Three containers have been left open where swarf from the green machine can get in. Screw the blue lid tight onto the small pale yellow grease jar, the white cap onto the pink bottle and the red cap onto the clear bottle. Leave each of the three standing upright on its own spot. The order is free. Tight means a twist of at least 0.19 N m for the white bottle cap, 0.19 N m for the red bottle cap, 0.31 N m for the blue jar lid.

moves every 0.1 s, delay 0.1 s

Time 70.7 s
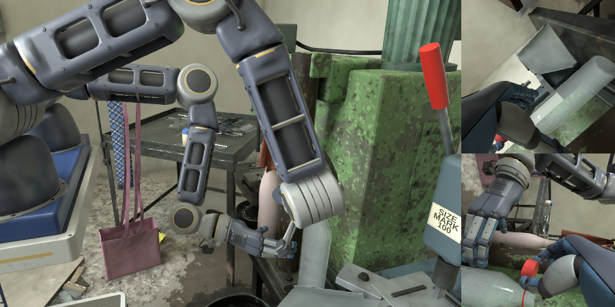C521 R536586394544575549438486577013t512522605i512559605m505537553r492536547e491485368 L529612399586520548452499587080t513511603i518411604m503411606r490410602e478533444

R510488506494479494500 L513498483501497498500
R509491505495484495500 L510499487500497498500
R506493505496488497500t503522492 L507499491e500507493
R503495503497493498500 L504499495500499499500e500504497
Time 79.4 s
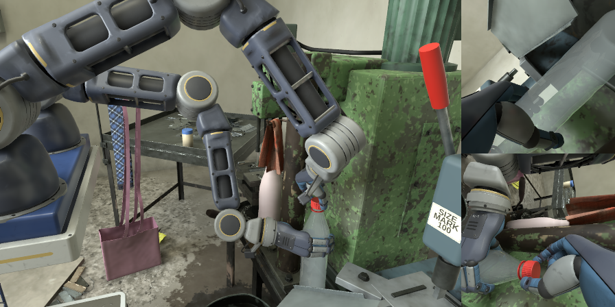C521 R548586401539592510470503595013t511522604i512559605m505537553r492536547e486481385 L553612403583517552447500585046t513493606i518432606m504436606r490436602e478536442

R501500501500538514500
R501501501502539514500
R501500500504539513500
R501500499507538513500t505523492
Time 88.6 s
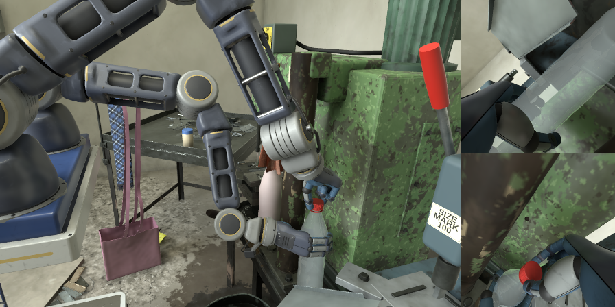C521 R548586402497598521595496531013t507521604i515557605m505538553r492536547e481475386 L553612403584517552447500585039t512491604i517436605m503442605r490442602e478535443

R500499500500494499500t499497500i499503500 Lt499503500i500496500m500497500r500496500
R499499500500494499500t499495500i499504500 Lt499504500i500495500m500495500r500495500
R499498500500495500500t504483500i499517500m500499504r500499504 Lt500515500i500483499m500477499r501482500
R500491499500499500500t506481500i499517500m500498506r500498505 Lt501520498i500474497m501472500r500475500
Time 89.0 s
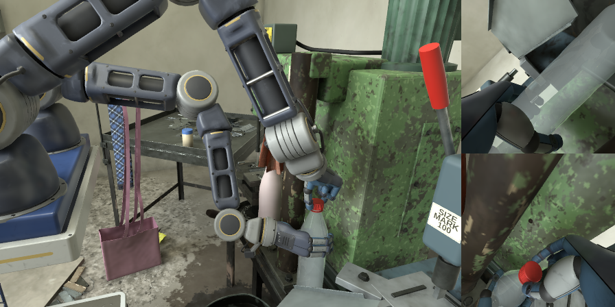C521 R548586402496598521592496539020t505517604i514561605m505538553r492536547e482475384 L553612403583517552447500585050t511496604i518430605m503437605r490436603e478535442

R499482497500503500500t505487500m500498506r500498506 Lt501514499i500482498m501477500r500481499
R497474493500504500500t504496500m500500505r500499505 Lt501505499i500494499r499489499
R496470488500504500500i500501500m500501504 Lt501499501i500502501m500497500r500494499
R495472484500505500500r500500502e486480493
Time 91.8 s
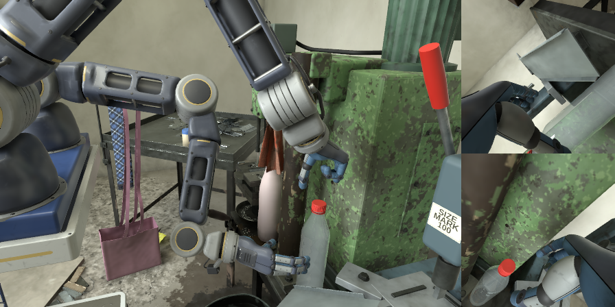C521 R545569392498598522596496528043t513502604i513577605m505537562r492533555e472461379 L531612389583517553447500585080t513511603i518411604m503410605r490410602e479537436

hold
hold
hold
hold
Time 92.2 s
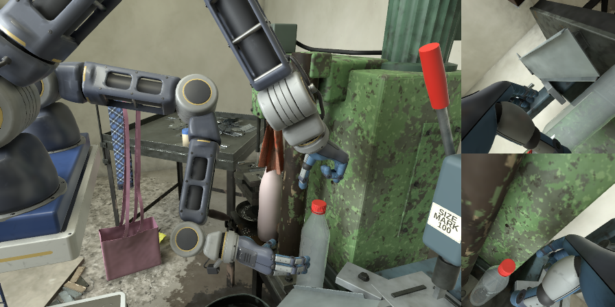C521 R545569392498598522596496528043t513502604i513577605m505537562r492533555e472461379 L531612389583517553447500585080t513511603i518411604m503410605r490410602e479537436

done
